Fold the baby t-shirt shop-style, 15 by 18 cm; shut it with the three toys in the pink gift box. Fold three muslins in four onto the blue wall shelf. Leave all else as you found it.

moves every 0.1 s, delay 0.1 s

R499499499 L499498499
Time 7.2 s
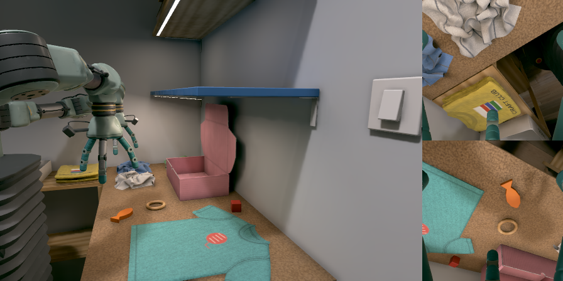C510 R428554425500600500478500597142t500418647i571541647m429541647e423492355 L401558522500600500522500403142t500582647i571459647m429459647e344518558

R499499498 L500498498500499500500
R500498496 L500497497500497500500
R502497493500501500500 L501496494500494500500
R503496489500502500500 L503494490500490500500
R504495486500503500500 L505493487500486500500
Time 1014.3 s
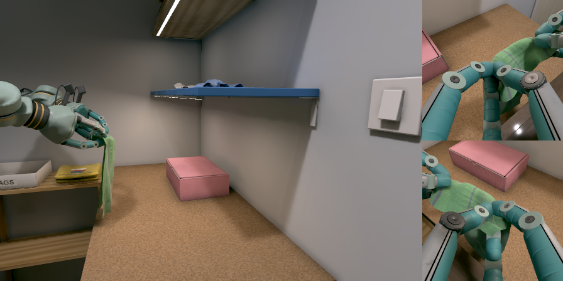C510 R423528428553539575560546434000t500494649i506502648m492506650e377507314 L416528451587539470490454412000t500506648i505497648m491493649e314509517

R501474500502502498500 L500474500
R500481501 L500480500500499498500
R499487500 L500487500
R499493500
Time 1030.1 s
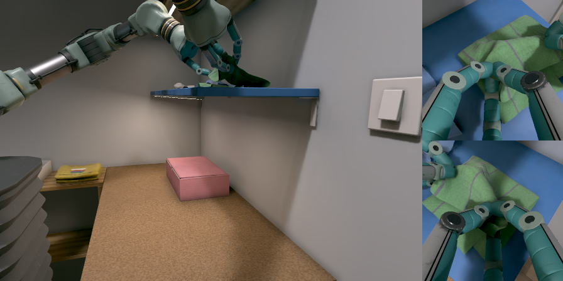C510 R509485399547557567554541427000t500494649i506502648m492506650e456463295 L504485423577558473499459409000t500506648i505497648m491493649e401465476

R488505497498500502500 L488505498501500502500
R489507498498500502500 L490506498501500502500
R492508499 L493508499500500502500
R495509500498500501500 L495509499500500502500
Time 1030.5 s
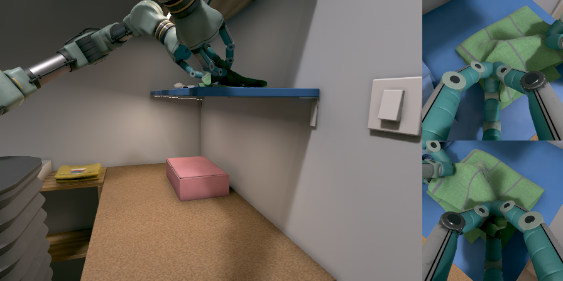C510 R505487398546560565553540426000t500494649i506502648m492506650e455462294 L500487423576560474500460408000t500506648i505497648m491493649e399465478

R497509500 L497510500500500502500
R498508501 L498508500
R499505500 L498505500
R499502500 L498502499
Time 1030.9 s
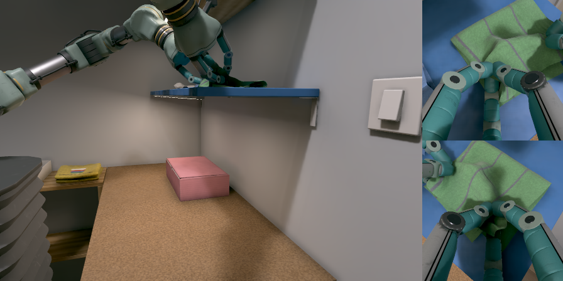C510 R504491399546561565553540425000t500494649i506502648m492506650e456463294 L500491423575561474500460408000t500506648i505497648m491493649e399466479

hold
hold
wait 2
L500499500
R499499500t500525483i470484475m533479473 Lt500475483i473516476m531520475
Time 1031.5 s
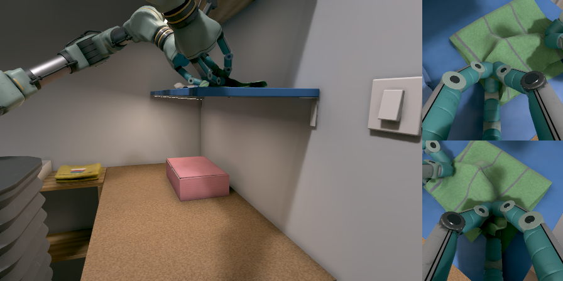C510 R505492399546561565553540425000t500494649i506502648m492506650e456463294 L500492423575561474500460408000t500506648i505497648m491493649e399466479

R500498500t500514490i482491486m521486484 L500498500t500486490i484509487m520513486
R501498501t500501496i497500495m505496494 L500498500t500500497i500500497m504504496
R501498501t500494498i504505498m497501497 L500498500t500505498i505496499m498500498
R500498501t500496499m499500497 L500498500t500506499i506495500
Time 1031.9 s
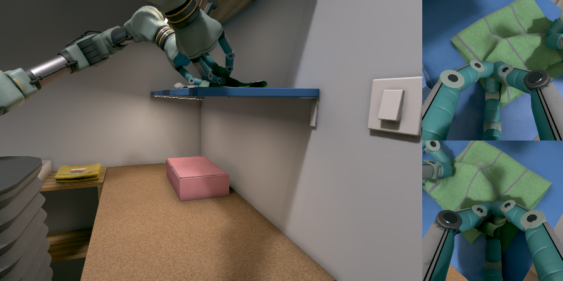C510 R505491399546561565553540425001t500492647i507501646m491506648e456463294 L500491423575561474500460408001t500508647i506498646m491494648e399466478

R500498500t500492500i507507500m495502498 L500498500t500506499i506494500m496499499
R500497500t500493500m494503499 L500498500t500506500i506496500m495498500
Rt500495500m495503500 L499498500t500503500i503498500
R499497500t500496500i504502501m495502501 L499497501t500504501i504498501m496497501
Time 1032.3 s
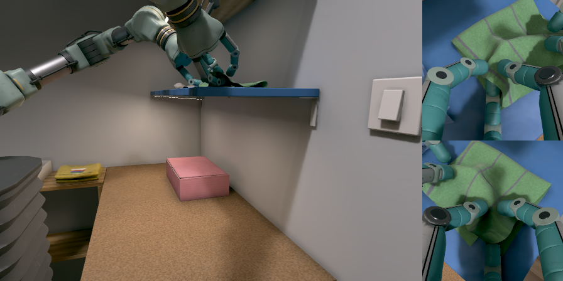C510 R506491399546561565553540425015t500484646i513508646m487508645e456463294 L501491423575561474500460408014t500515646i513492646m488493646e399466478

R499497499 L498497501
Rt500496501i504502501m496502501 L498496501t500504500i504498500m496497500
R498496497t500497500i503501500 L497496501t500503500
R498496496t500496500i504502500m497502500 L497495502t500504500i504498500m496498500
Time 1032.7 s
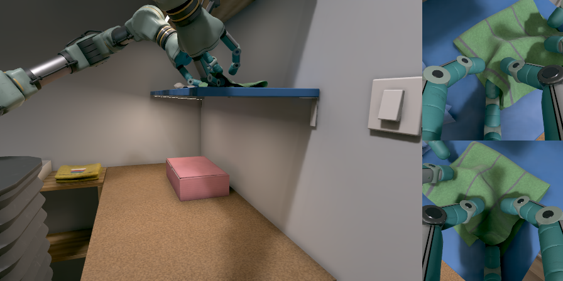C510 R506491399546561565553540425024t500480647i517510647m483510646e456463295 L501491424575561474500460408022t500519647i516490647m484490647e399466478

R498496495 L496495503
R497497492t500496500i504502500m497502500 L495496504t500504500i503498500m497498500
R495498488m497502500e497499491 L492496506i502499500
R492497485t500497500i503502500m496502500 L489496506t500503500i503499500m497498500
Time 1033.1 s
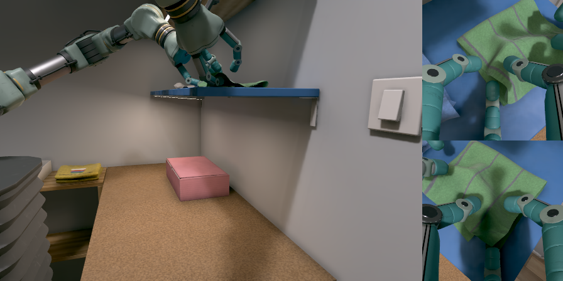C510 R505490397546561565553540425032t500476646i521512647m480511647e456463293 L500489425575561474500460408030t500523647i520488647m480488647e398466479

R490497486t500498500 L487495504501500500500i502499500
R488496489499501501500t500497500i503502500m497502500 L485495500501499501500t500503500i503498500m497499500
R487495491498502501500i502501500 L485494498501498502500t500502500i502499500m498499500
R487493493497503502500t500497500i502501500m498502500 L484493497501497503500t500502500i502499500m497499500
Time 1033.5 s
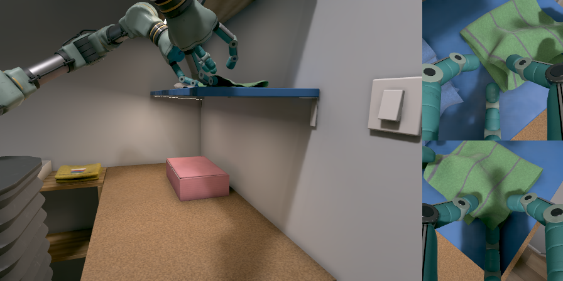C510 R502489392546562564552539424039t500473646i524514647m476513646e453462288 L495488427574562475501461408037t500527647i523487647m477487647e394465481

R487492495497503502500 L485492497501497503500m498499500
R487491497498502502500t500498500i502501500m498501500 L486491496501497503500t500502500i502499500m498499500
R487491499498502502500 L487491494501498503500
R488490502498502502500t500498500i502501500m498501500 L488490492501498503500t500502500i502499500m498499500
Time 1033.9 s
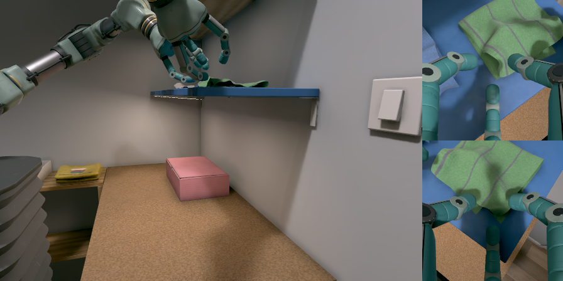C510 R497486390546565560549538421043t500470646i525515647m474515647e451458287 L490485426573565478506462408041t500529647i524486647m475486647e392461480

R488490504497503502500t500499500 L489489491501498503500
R489489505t500499500 L491489491501498503500t500502500i502499500
R490489506498502501500 L493490491500498503500t500501500
R492490506498501501500 L494491492500498502500
